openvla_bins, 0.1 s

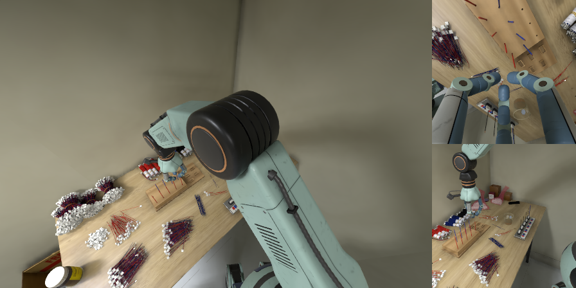R -178 139 695, 3 65 76, 46 -68 57, 13, tips 0 -14 146, 13 7 146, -12 7 146. Base. Camera 796, 0 -66 -76

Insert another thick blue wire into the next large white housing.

109 131 127 128 139 142 23 128 128 128 128 128 128 128 128 128 128 128 128
